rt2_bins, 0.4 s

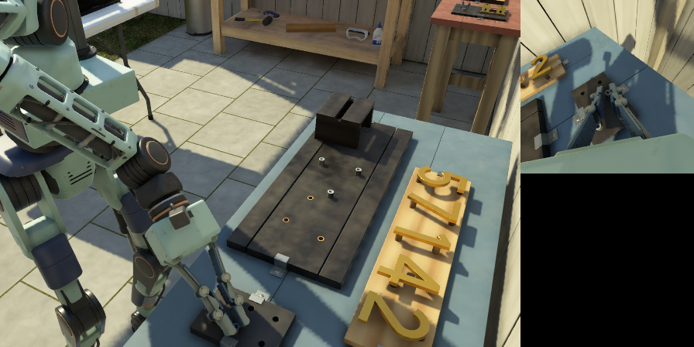R 631 -107 30, 78 -14 -61, -18 -98 0, 12. Base. Camera 940 -419 633, -51 62 -60, 78 63 0

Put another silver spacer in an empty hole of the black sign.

0 127 128 131 128 128 128 255 128 128 128
